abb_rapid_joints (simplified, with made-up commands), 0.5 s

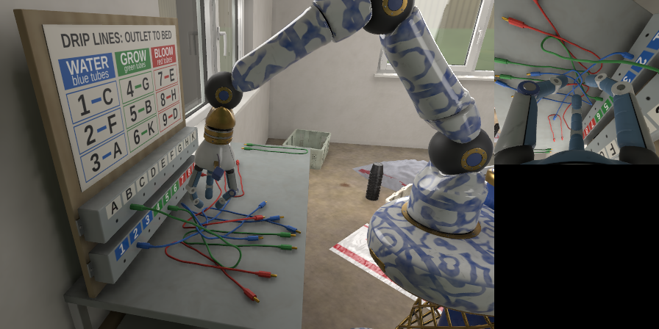R joints 14 31 4 94 -5 47 25, 580 -105 164, 15 -6 -99, 83 -53 16, 32, tips 0 -24 146, 21 12 147, -21 12 146. Torso joints 513. Base. Camera 608 530 529, -16 -90 -40, -98 18 0
MoveAbsJ [13.5,30.5,3.9,93.7,-5.0,46.6,24.9], v10, fine, tool0;
g_MoveTo 32.3;
Set_thumb [0.0,-23.9,146.4];
Set_index [20.9,11.9,146.8];
Set_middle [-21.1,12.3,146.5];
Set_torso [512.6];
Set_base [0.0,0.0,0.0];

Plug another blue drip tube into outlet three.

MoveAbsJ [12.7,32.2,-3.2,99.0,2.0,46.8,56.0], v150, fine, tool0;
g_MoveTo 32.9;
Set_index [21.0,11.8,146.8];
Set_middle [-21.5,12.3,146.4];
